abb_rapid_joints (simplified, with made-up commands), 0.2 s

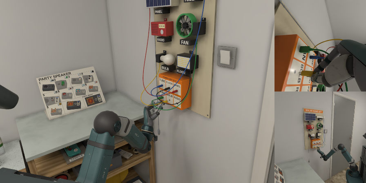R joints 12 29 113 -103 -83, 645 -158 982, 42 -70 57, 47 71 52, 0, tips 14 38 125, 16 55 126, 6 44 66. Torso joints 309. Base. Camera -366 -377 1454, 88 30 -36, 30 -95 -7
MoveAbsJ [12.1,28.7,113.5,-102.8,-83.3], v10, fine, tool0;
g_MoveTo 0.0;
Set_thumb [14.3,37.6,125.0];
Set_index [16.0,54.9,126.5];
Set_middle [6.3,44.3,66.3];
Set_torso [309.2];
Set_base [0.0,0.0,0.0];

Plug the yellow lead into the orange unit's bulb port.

MoveAbsJ [12.3,28.8,113.1,-102.5,-83.1], v10, fine, tool0;
Set_thumb [15.6,45.1,122.9];
Set_index [17.4,47.6,124.4];
Set_middle [6.3,44.2,65.8];
Set_base [0.2,0.0,0.0];
